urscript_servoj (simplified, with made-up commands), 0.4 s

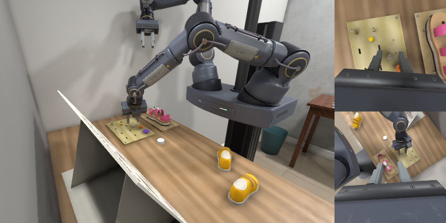R joints 18 -12 -7 108 11 74 89, 333 -310 1184, 24 44 -87, 88 -48 0, 35. L joints -28 85 12 61 -1 35 108, 461 -256 830, -11 -49 -87, -97 23 0, 38. Torso joints 584. Base. Camera 767 447 1173, -55 -75 -37, -81 59 2
right: servoj([0.3199, -0.2010, -0.1186, 1.8780, 0.1927, 1.2936, 1.5459])
right: rq_move(175)
left: servoj([-0.4870, 1.4837, 0.2085, 1.0651, -0.0197, 0.6155, 1.8773])
left: rq_move(166)
set_torso([0.584])
set_base([0.000, 0.000, 0.0000])

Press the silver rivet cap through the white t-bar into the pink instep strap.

right: servoj([0.3200, -0.2010, -0.1189, 1.8787, 0.1928, 1.2927, 1.5448])
left: servoj([-0.4641, 1.5364, 0.2330, 1.0353, -0.0664, 0.5989, 1.8847])
